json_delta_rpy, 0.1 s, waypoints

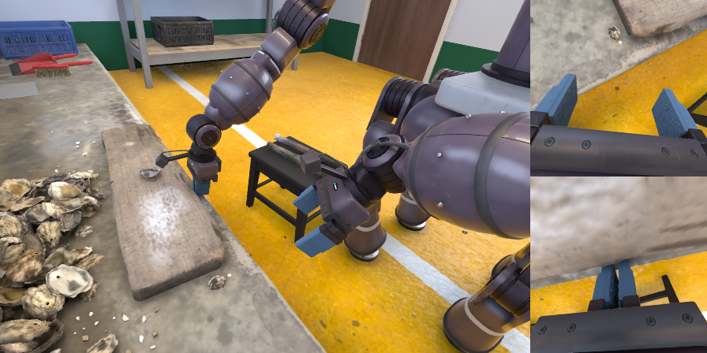R 572 -436 20, 10 -1 -100, -9 -100 1, 6. L 526 -76 164, 52 -38 -77, -59 -81 -1, 94. Camera 814 186 517, -49 -67 -56, -83 56 6

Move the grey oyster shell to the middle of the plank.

{"right": {"position": {"x": -8.3, "y": -0.7, "z": 11.0}, "rotation": {"roll": 0.1, "pitch": -0.1, "yaw": 0.0}, "grip": 0.49}, "left": {"position": {"x": -0.1, "y": 0.0, "z": -0.2}, "rotation": {"roll": 0.1, "pitch": 0.0, "yaw": 0.1}}}
